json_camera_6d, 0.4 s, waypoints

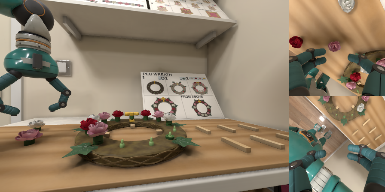R 108 -188 135, -1 100 -1, 59 1 81, 49, tips 0 -33 130, 12 32 131, -12 32 131. L -262 41 260, 0 100 0, 62 0 79, 49, tips 0 34 130, 12 -33 131, -12 -32 131. Base. Head -9 0. Camera 981, 0 -100 0
{"right": {"position": [0.108, -0.188, 0.135], "rotation": [-0.811, 0.002, 0.585, 0.585, 0.012, 0.811], "gripper": 0.049, "thumb": [0.000, -0.033, 0.130], "index": [0.012, 0.032, 0.131], "middle": [-0.012, 0.032, 0.131]}, "left": {"position": [-0.262, 0.041, 0.260], "rotation": [-0.787, 0.003, 0.617, 0.617, -0.002, 0.787], "gripper": 0.049, "thumb": [0.000, 0.034, 0.130], "index": [0.012, -0.033, 0.131], "middle": [-0.012, -0.032, 0.131]}, "base": [0.000, 0.000, 0.000], "head": [-0.164, -0.001]}

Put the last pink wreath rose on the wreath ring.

{"right": {"position": [0.107, -0.188, 0.135], "rotation": [-0.811, 0.003, 0.585, 0.585, 0.012, 0.811], "gripper": 0.049, "thumb": [0.000, -0.034, 0.130], "index": [0.012, 0.032, 0.131], "middle": [-0.012, 0.033, 0.132]}, "left": {"position": [-0.268, 0.057, 0.256], "rotation": [-0.783, 0.003, 0.621, 0.621, 0.004, 0.783], "gripper": 0.049, "thumb": [0.000, 0.034, 0.130], "index": [0.012, -0.033, 0.131], "middle": [-0.012, -0.032, 0.131]}, "base": [0.000, 0.000, 0.000], "head": [-0.163, -0.001]}
